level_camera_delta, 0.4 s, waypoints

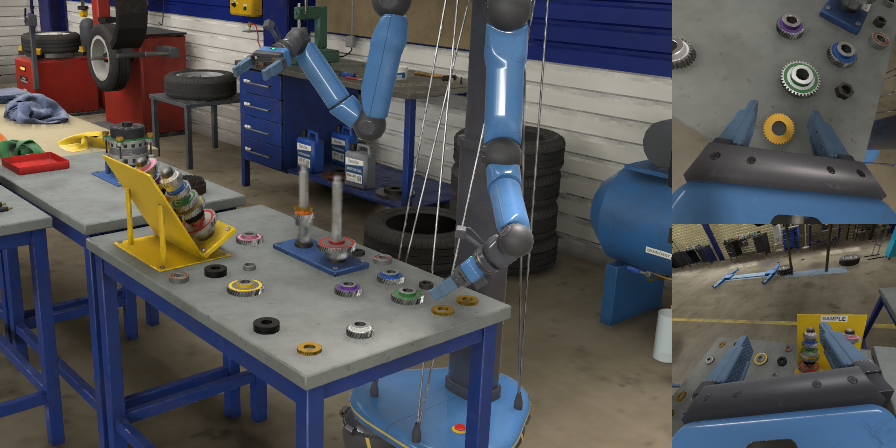R -228 321 2423, -54 31 -78, -82 0 57, 94. L 261 756 1928, -65 66 37, 49 0 87, 70. Base. Camera 815, 0 30 95, 100 -1 0

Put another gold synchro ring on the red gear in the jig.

R500500500 L501540498499500499500 B500500500
